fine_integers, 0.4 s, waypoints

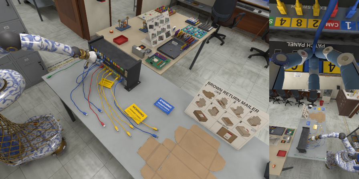R 736 -244 186, 77 -3 -64, 31 89 33, 2, tips 0 -11 146, 10 5 147, -5 2 145. Base. Camera 199 -1026 944, 51 39 -77, 68 -73 8
73609,-24372,18584,5474,22119,2204,245,0,-1122,14631,997,472,14665,-486,239,14503,0,0,0

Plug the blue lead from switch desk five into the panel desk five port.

75114,-24140,18441,5451,22096,2197,0,0,-604,14385,247,177,14318,27,-38,14199,-15,-1,-3
